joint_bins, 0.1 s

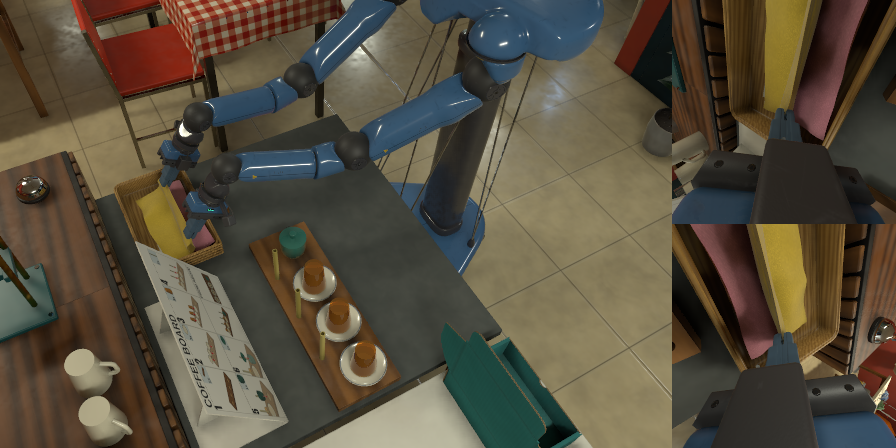R joints -8 53 49 -5 -69 -81, 829 -122 861, 56 0 -83, 83 0 56, 2. L joints -13 56 44 -7 -67 -76, 829 74 862, 56 0 -83, -83 0 -56, 2. Torso joints 537. Base. Camera 949 1028 2130, -30 -51 -81, -88 47 3

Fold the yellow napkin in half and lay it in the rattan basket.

128 128 128 128 128 128 0 128 128 128 128 127 128 0 128 128 128 128
